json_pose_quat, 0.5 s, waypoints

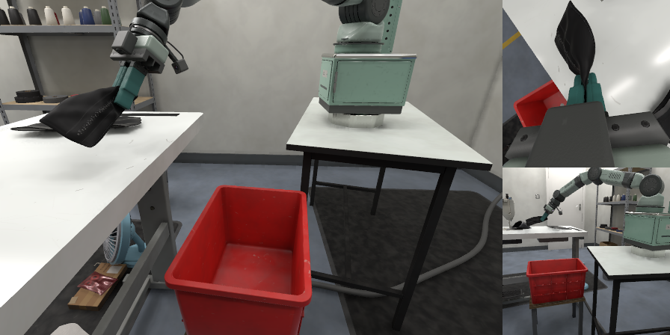R 522 -610 861, 54 -27 -80, -45 -89 0, 8. Camera 1005 -338 944, -91 -5 -40, -6 100 0
{"arm": {"position": [0.522, -0.610, 0.861], "rotation": [0.073, 0.922, -0.222, 0.308], "gripper": 0.008}}

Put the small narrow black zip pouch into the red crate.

{"arm": {"position": [0.500, -0.452, 0.866], "rotation": [0.067, 0.946, -0.220, 0.228], "gripper": 0.006}}
